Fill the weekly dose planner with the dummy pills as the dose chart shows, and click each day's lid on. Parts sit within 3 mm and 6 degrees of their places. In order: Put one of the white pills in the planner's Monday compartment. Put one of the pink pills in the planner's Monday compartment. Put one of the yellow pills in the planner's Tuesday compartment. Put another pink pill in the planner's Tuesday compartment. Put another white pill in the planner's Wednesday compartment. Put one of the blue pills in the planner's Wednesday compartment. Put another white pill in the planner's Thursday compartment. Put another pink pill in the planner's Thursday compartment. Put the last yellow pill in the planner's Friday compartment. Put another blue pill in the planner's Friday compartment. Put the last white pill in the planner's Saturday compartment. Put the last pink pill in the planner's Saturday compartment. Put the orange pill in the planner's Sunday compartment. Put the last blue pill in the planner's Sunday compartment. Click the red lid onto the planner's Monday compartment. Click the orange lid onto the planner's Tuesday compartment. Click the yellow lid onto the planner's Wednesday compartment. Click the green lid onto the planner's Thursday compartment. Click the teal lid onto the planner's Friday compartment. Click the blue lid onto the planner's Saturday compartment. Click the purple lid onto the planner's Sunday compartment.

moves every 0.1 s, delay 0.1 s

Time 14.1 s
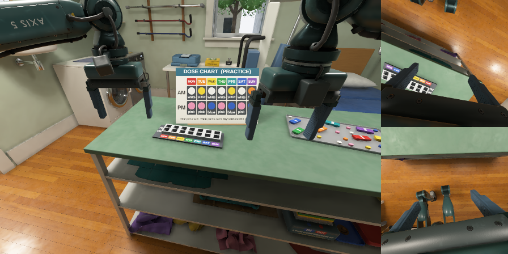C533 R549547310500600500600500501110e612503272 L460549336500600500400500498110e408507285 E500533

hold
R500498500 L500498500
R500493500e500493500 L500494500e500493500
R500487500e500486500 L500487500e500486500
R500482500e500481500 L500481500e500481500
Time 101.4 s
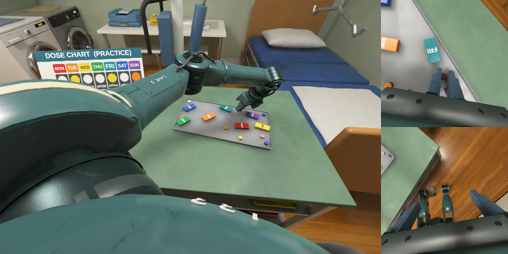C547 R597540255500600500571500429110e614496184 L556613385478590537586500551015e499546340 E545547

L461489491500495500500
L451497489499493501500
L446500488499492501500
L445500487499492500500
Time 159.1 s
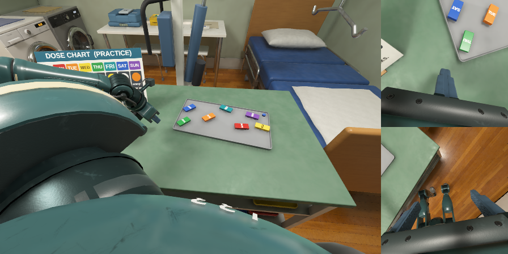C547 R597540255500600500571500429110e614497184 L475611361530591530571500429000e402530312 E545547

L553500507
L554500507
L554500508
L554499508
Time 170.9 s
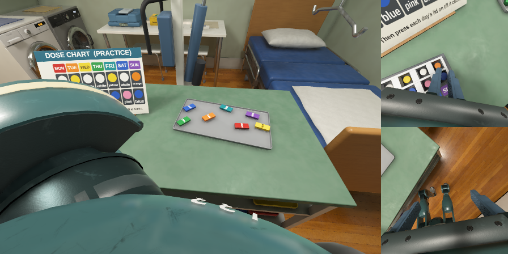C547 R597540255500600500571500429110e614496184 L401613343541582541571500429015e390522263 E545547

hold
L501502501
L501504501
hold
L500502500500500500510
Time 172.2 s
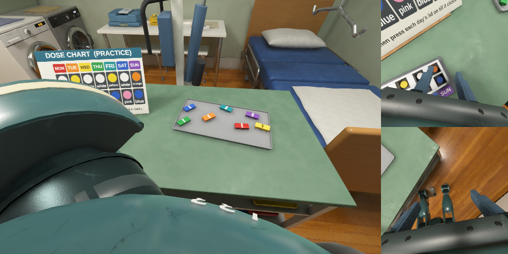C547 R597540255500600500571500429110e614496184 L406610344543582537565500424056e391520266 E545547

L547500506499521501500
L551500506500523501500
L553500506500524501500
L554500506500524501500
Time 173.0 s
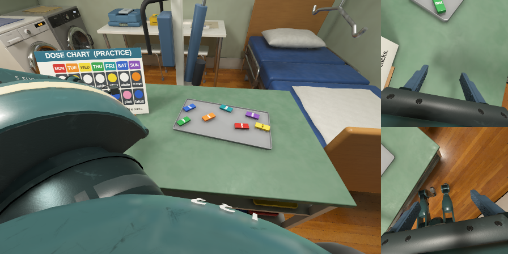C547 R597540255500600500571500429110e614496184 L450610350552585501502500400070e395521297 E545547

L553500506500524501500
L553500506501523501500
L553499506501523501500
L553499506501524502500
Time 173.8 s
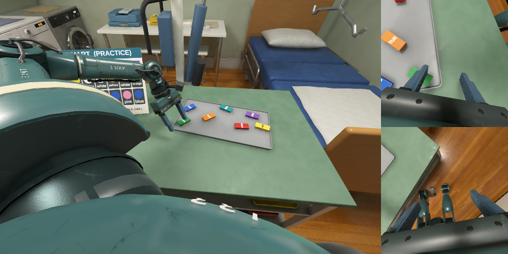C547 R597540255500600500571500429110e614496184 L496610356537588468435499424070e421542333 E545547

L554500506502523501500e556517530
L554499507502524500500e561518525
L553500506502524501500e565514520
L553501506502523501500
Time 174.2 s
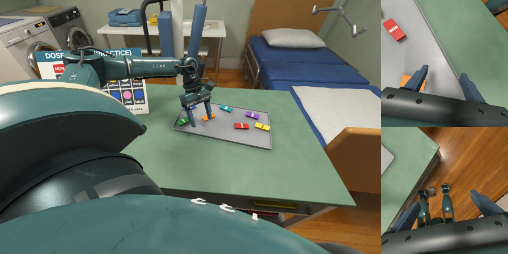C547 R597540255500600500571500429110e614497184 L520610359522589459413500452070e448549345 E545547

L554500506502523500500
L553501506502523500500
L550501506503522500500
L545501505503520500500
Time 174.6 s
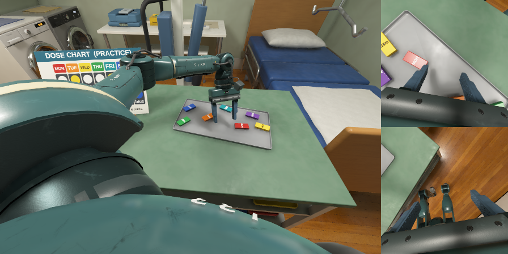C547 R597540255500600500571500429110e614496184 L543610362507590456401500485070e481551345 E545547

L535504504502516500500
L525507503501511500500
L512507502501506500500
hold
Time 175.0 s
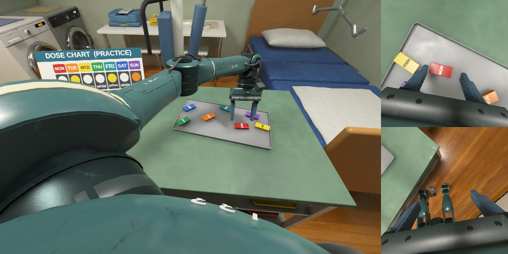C547 R597540255500600500571500429110e614496184 L556612363497590457400500506070e503551337 E545547

L500501502
L500500501
L500501499
L500506496501499500500
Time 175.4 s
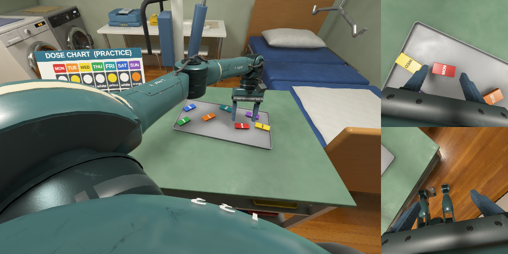C547 R597540255500600500571500429110e614496184 L557612363497591458400500507070e502551338 E545547

L500512493501499501500
L499514494
L499513497
L500508499
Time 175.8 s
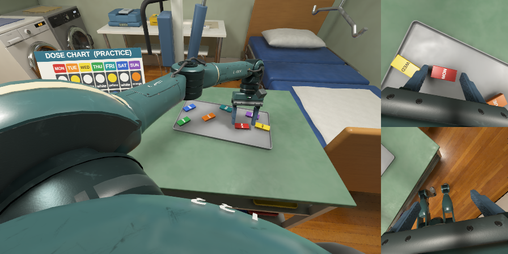C547 R597540255500600500571500429110e614496184 L556617361496591459400499506070e501553338 E545547

L500505500
hold
hold
L500500500500500500460
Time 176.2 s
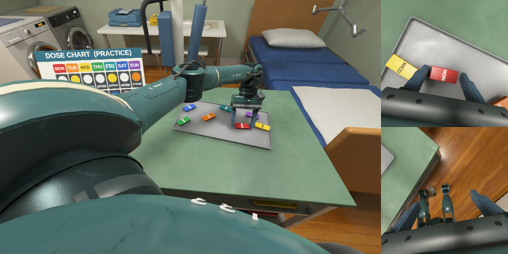C547 R597540255500600500571500429110e614496184 L556619361496591459400499506070e501554337 E545547

L500500500500500500460
L500500500500500500460
L500500500500500500460
L500498500500500500490
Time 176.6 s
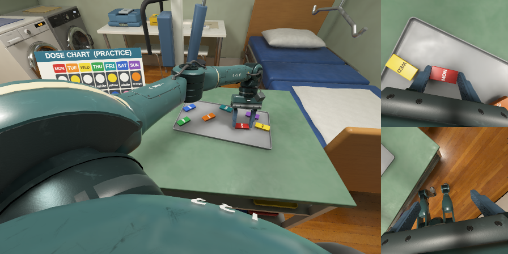C547 R597540255500600500571500429110e614496184 L556619361496591459400499506057e501554337 E545547

L500488500500500500490
L498479500500500500490
L486482498
L471490496
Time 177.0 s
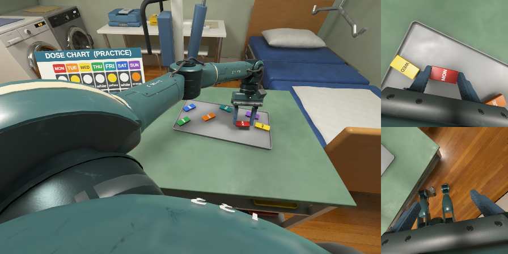C547 R597540255500600500571500429110e614496184 L555613361496591459400499506057e495551341 E545547

L457496494
L451499492
L458506493
L470512495
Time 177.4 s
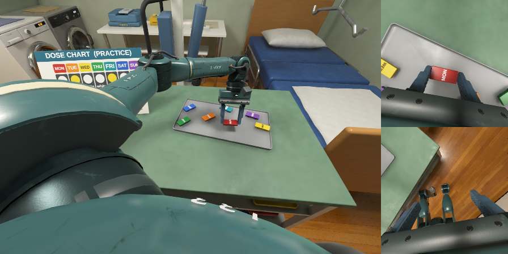C547 R597540255500600500571500429110e614496184 L537612358497591459400499506057e472551346 E545547

L485515497499500500500
L495515499
L500510500
L501506500
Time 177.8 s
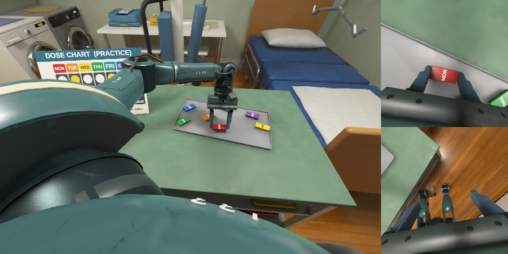C547 R597540255500600500571500429110e614496184 L532618357497591458400499506057e469553346 E545547

hold
hold
L500500500
hold
L500500500500500500515
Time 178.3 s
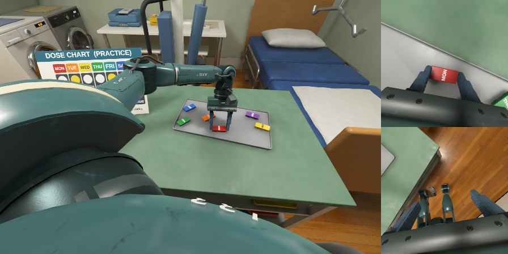C547 R597540255500600500571500429110e614496184 L532619357497591458400499506057e469554346 E545547

hold
hold
hold
L500498500
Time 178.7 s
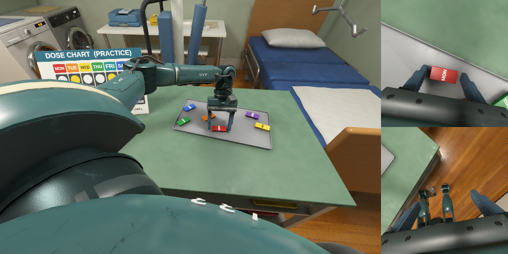C547 R597540255500600500571500429110e614496184 L532619357497591458400499506072e469554346 E545547

L500489500
L500480500501500500500
L500483501507500499500
L499491501514500499497
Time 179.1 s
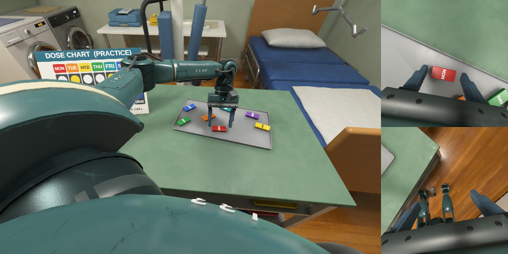C547 R597540255500600500571500429110e614496184 L532613357497593463400499506072e466551347 E545547

L499498502521500499500
L500500503526500498500
L501500503528500497500
L501500502528500497500
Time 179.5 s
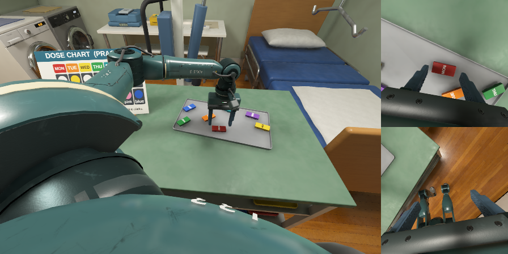C547 R597540255500600500571500429110e614496184 L532612358499600499400500506069e459547347 E545547

L500500502527500498500
L500499503525500498500
L500498502520500498500
L501498501514500499500
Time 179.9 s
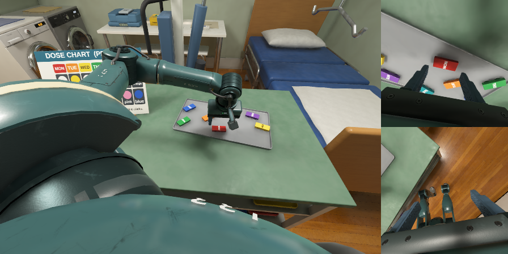C547 R597540255500600500571500429110e614496184 L532612359502594535400500506069e457547347 E545547

L500499501507500500500e502496501
hold
L500500500
hold
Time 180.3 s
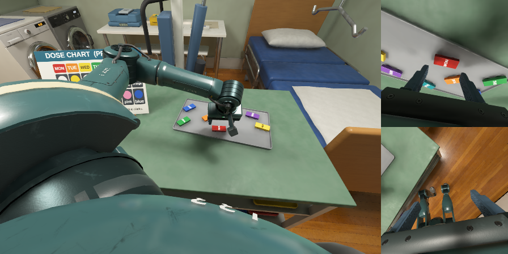C547 R597540255500600500571500429110e614496184 L532612359502591540400500506069e458546347 E545547

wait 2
L499507501
L499514502500500501500
L500516501
L500514500500500500493
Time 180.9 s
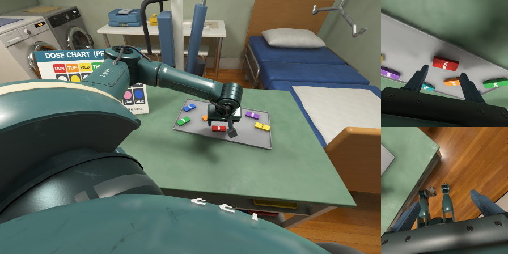C547 R597540255500600500571500429110e614496184 L532615360502591541400499506069e459548347 E545547

L500509500
L500504500
L500502500
hold
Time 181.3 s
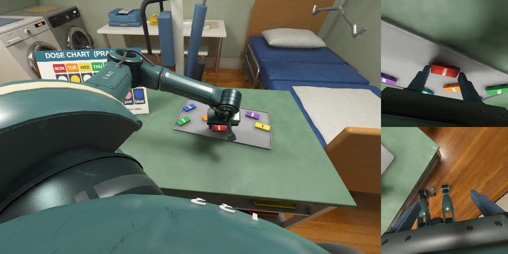C547 R597540255500600500571500429110e614496184 L532619360502591541400499506062e459549347 E545547

hold
L500500500500500500460
L500500500500500500460
L500500500500500500460
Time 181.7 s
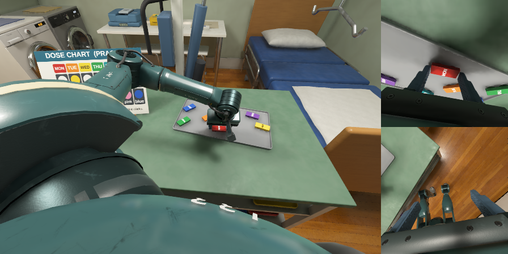C547 R597540255500600500571500429110e614496184 L532619360502591541400499506058e459549347 E545547

L500500500500500500490
L500498500500500500490
L500489500500500500490
L498478500500499500500
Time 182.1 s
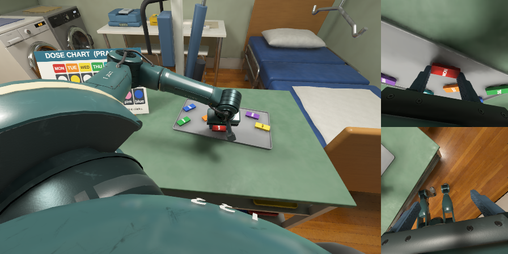C547 R597540255500600500571500429110e614496184 L532617360502591541400499506057e459548347 E545547

L487473500500497501500
L474475499500494501500
L461485499500491500500
L451496499500489500500
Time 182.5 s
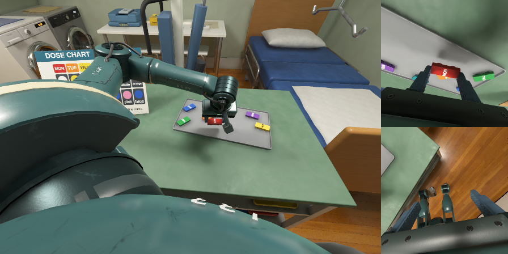C547 R597540255500600500571500429110e614496184 L521607359498591541400499497057e449544346 E545547

L446501499500488500500
L446501499500487500500
L446500499500487500500
L445500499500488501500
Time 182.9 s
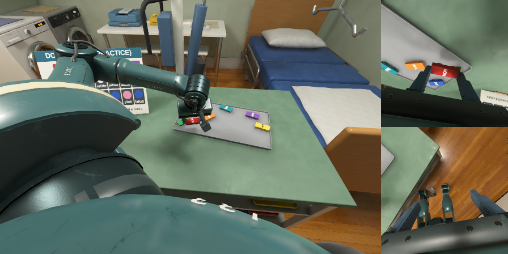C547 R597540255500600500571500429110e614496184 L498607359491591540402500479057e430541338 E545547

L445500499500488501500
L445500499500487500500
L445500499500487500500
L445500499500488500500
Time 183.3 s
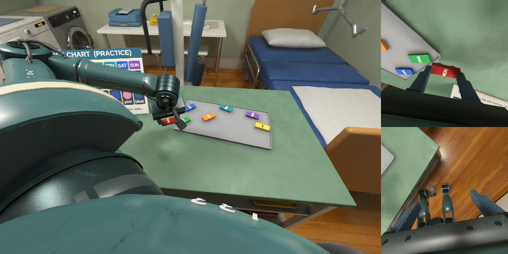C547 R597540255500600500571500429110e614496184 L474607358484591538408500461057e412537325 E545547

L446500499500488501500
L446500499500487501500e472489463
L446500499500487500500e474490460
L445500499500488500500e478488460
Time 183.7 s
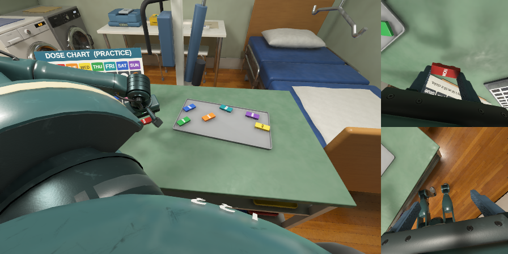C547 R597540255500600500571500430110e614497184 L450608357477591534417500444057e399532308 E545547

L445500499500488500500e483489462
L445500499500487500500e487490465
L445500499500487501500e488492466
L445500499500488501500
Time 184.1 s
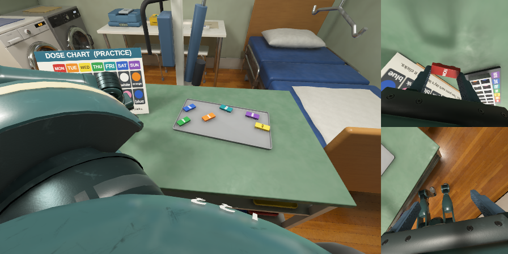C547 R597540255500600500571500429110e614497184 L426608356471591529429500430057e393527293 E545547

L445500500500488500500
L445500500500487500500
L445500499500487500500e497499482
L445500499500488500500e497500483
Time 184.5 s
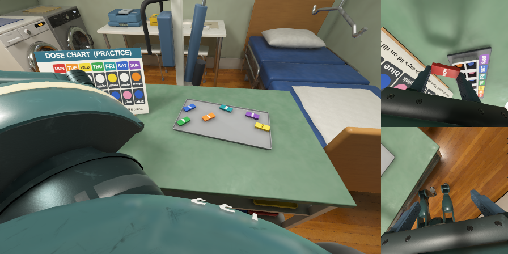C547 R597540255500600500571500429110e614496184 L401608356466591523444500417057e391525283 E545547

L445500499500488500500e498499487
L445500499500488501500e499499492
L446500499500488501500e499503496
L445499499501487500500e499505499
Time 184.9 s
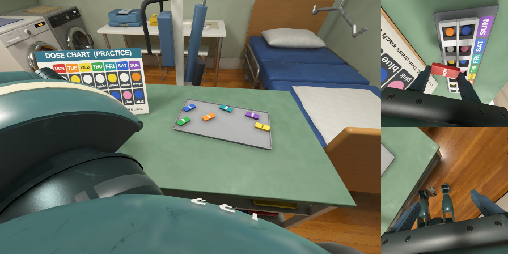C547 R597540255500600500571500429110e614496184 L377608355462591516460499409057e390525279 E545547

L445499499501487500500e499507502
L446500499500488501500
L449500500500489501500
L453500500500490500500
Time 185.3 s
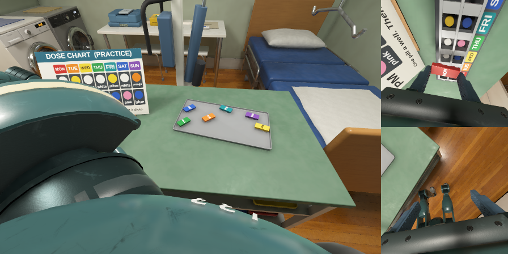C547 R597541255500600500571500429110e614497184 L354608354460591509477500403057e390528282 E545547

L464500500500492500500
L476501500500494501500
L488501500
L496500500
